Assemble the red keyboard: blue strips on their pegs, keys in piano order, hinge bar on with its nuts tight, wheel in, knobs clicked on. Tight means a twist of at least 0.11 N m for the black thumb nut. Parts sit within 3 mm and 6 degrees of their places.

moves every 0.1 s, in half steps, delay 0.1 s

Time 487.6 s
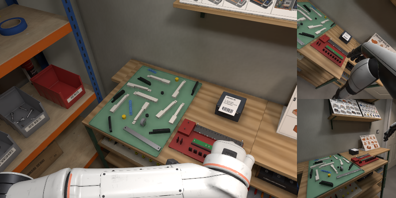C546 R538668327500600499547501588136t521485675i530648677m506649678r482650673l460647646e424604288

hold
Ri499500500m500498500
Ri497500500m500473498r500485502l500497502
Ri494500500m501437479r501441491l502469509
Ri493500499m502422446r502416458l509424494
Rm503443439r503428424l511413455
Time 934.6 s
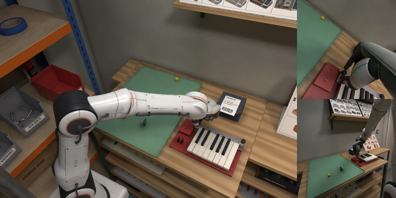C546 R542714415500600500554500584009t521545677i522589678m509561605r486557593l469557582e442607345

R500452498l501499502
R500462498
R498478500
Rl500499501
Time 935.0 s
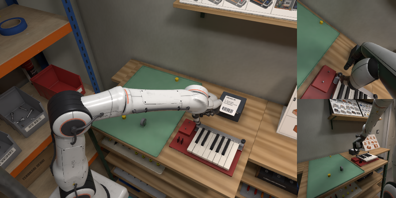C546 R543705415500600500554500584009t521545677i522589678m509561605r486557593l470556584e439606344

hold
hold
R500512498
R500524500
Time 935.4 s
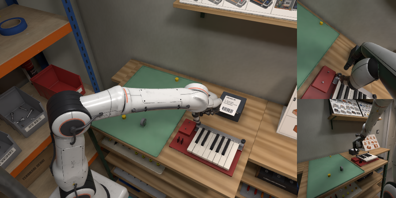C546 R543706415500600500554500584009t521545677i522589678m509561605r486557593l469555585e440607344

R502530500
R500528500
R500524498
R498518498
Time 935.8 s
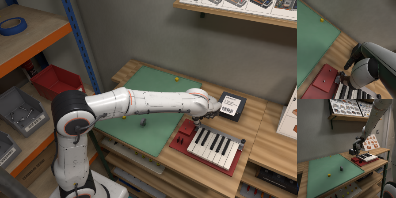C546 R543712415500600500554500584009t521545677i522589678m509561605r486557593l469555585e442607345

R498514498
R498512500
hold
hold
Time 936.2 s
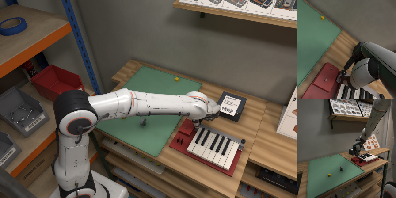C546 R543715415500600500554500584009t521545677i522589678m509561605r486557593l469555585e443608346

R500498498
hold
Rt500503500i500499500
Rt500505500i500497500
hold
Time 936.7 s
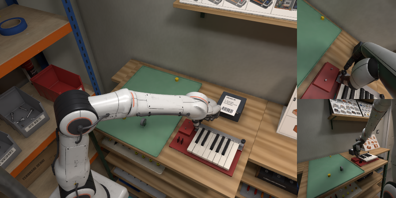C546 R543715415500600500554500584007t521546677i522589678m509561605r486557593l469555585e443608346

Rt500505500i500497500
Rt500499500i500497501
Ri500497501
Ri500498500
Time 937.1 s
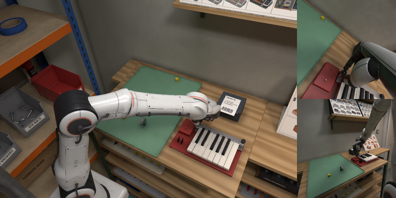C546 R543715415500600500554500584004t521548677i522585679m509561605r486557593l469555585e443608346

Rt501506498i501497498m500500499l501500499
Rt501511497i501494497m500500496r499501497l501501497
Rt501513497i501491497m500499495r500500496l501501496
Rm500500495r500500496
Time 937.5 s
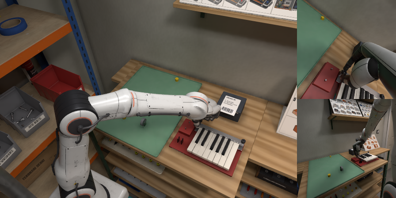C546 R543715415500600500554500584002t521549676i523584678m509562603r486558592l470556583e443608346

Rt501510498m500500495r500500496l501501496
Rm500500495r500500496
R498498500m500500496r500500496l501501497
Rm500500496r500501496l500501497
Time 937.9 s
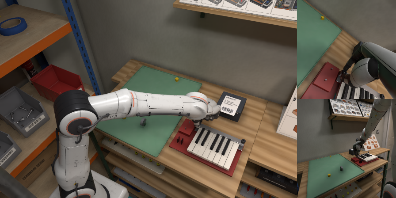C546 R543715415500600500554500584002t521550677i522584678m509562597r486557587l470557578e443608346

Rm500500496r499501496l500500497
Rm500500496r499501496l500501497
Rm500501496r499501497l500501497
hold
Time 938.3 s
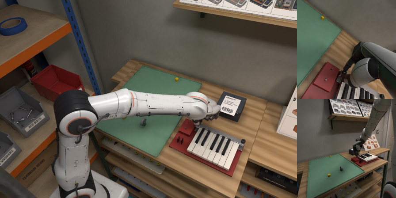C546 R543715415500600500554500584002t521550677i522584678m510562592r486558582l469558574e443608346

Rm500502498r500502498l500501498
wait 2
Rt501505498i501495498m500499502r500499502l500499502
Rt500496500i500504500m500499504r500498504l501499503
Rt498495500i502505500m500499505r500498504l501499504
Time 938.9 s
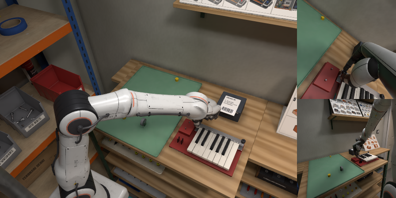C546 R543715415500600500554500584003t521549677i522584678m510563591r486559581l469559573e443608346

Rt493498500i506503500m500500504r500499504
Rt487503500i511498500m500500503l500499502
Rt486507500i513493500m500500502r500500503l500499502
Rt491508500i509492500m500500502
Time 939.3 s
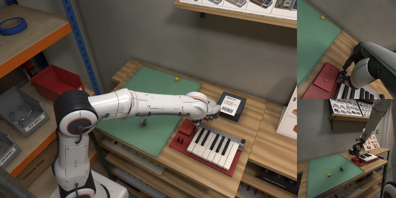C546 R543715415500600500554500584006t511548677i531586678m510563596r486558586l469558577e443608346

Rt499509500i502492499m500500502r500500502l501500502
Rt506510499i496490498
Rt509511498i495489497m500500502r500500501
Rt510506499i496494498r500500501
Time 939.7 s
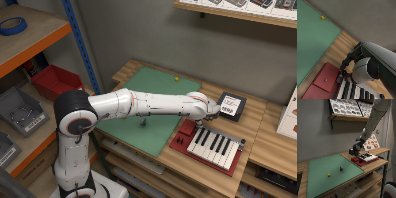C546 R543715415500600500554500584000t508557677i535577677m510563598r486558588l470558579e443608346

hold
Rt510505499i496495498l500500501
Rt511505499i495495498r500500501
Rt512505498i494494497
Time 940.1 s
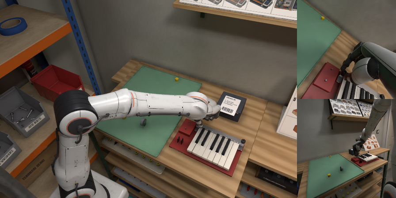C546 R543715415500600500554500584000t508556676i532579678m510563599r486558589l469557580e443608346

Rt513506498i494494497
Rt513506498i495492497m500500501
Rt513507498
Rt513507498i498492497
